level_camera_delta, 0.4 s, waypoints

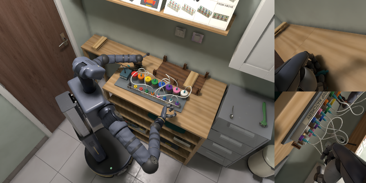R 256 1186 674, 97 4 25, -25 -6 97, 11, tips 17 29 107, 18 65 108, 6 44 74, -10 41 66, -22 40 59. L -3 1345 1275, 23 97 -2, 45 -13 -88, 11, tips 18 -28 106, 17 -65 108, 6 -43 74, -10 -40 66, -22 -39 60. Base. Camera 2204, -2 81 58, 100 3 0

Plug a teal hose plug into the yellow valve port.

R500499500500500500501t500500500i500500500m500500500r500500500l500500500 L496503509504538501500t499499500i501500500m500500500r500500500l500500500 B500500500
